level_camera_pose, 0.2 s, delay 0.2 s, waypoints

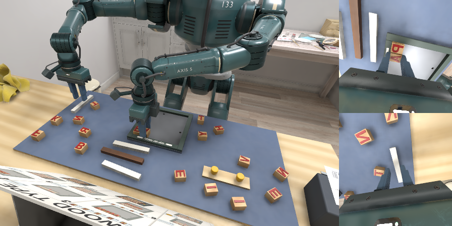R -337 411 612, -1 100 1, -96 -1 29, 29. L -62 425 448, 0 100 0, 29 0 96, 29. Base. Camera 1248, 3 61 79, 100 -5 0
R416603403499600501404499529029 L485606362500600500529500596029 B500500500

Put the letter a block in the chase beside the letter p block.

R416603403500600501404500528029 L485607362500600500530500596037 B500499500
